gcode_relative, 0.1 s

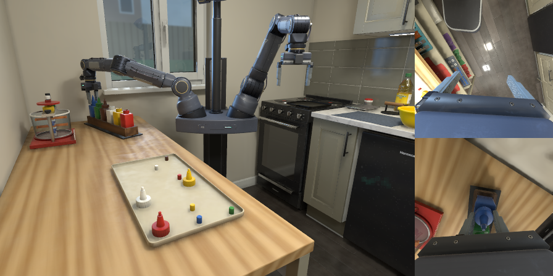R -72 -771 147, 0 0 -100, -88 47 0, 40. L 430 308 306, 0 0 -100, 0 100 0, 110. Base. Camera 1513 -47 395, -96 0 -29, 0 100 0

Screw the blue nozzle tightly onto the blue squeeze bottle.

T1 G91 G1 X0.0 Y0.0 Z0.0 A0.0 B0.0 C0.0 S54.9
